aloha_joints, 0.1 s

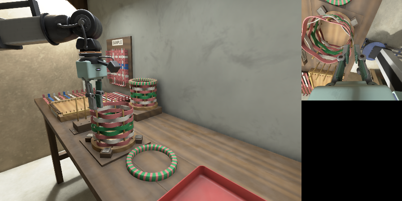R joints 40 96 100 100 0 -95 32, 553 -425 177, 1 -1 -100, -95 -31 0, 13. Torso joints 649. Base. Camera 364 -893 327, 65 71 -28, 74 -67 0
[0.700, 1.670, 0.100, 0.100, -0.003, -1.659, 0.557, 0.14, 0.649, 0.000, 0.000, 0.000]

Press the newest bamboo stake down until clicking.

[0.701, 1.674, 0.100, 0.100, -0.001, -1.669, 0.557, 0.14, 0.649, 0.000, 0.000, 0.000]
